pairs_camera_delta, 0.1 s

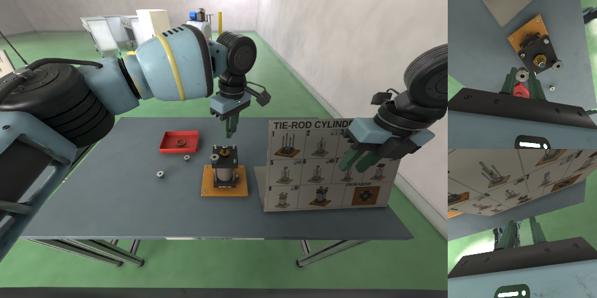R 311 41 359, 0 70 71, 100 7 -6, 30. L 17 -58 465, -3 69 73, -71 50 -50, 25. Base. Head 0 45. Camera 504, 0 -71 -71

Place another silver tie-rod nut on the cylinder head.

R: position x=+0 y=+0 z=+1 rotation rx=+0.0 ry=+0.1 rz=+0.1 | L: position x=+14 y=+15 z=+0 rotation rx=-1.5 ry=-3.9 rz=-6.0 grip=-8 | base forward=+0 left=+0 turn_left=+0.0
